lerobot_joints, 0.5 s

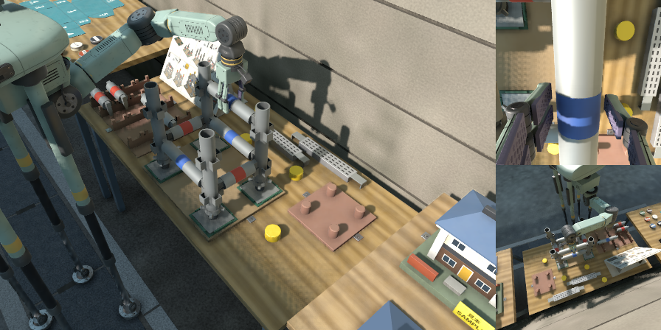R joints 10 109 80 84 72 103 11, 541 -440 983, 0 2 -100, 95 -32 0, 56. Torso joints 603. Base. Camera -365 -1079 1770, 61 39 -69, 54 -84 0
{"j1.pos": 10.0, "j2.pos": 109.1, "j3.pos": 79.8, "j4.pos": 83.9, "j5.pos": 71.7, "j6.pos": 102.7, "j7.pos": 11.0, "grip.pos": 47, "t1.pos": 603.1, "forward.pos": 0.0, "left.pos": 0.0, "turn_left.pos": 0.0}

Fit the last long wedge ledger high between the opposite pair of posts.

{"j1.pos": 10.5, "j2.pos": 111.9, "j3.pos": 77.8, "j4.pos": 80.6, "j5.pos": 69.7, "j6.pos": 105.8, "j7.pos": 12.4, "grip.pos": 47, "t1.pos": 603.2, "forward.pos": 0.1, "left.pos": 0.0, "turn_left.pos": 0.0}
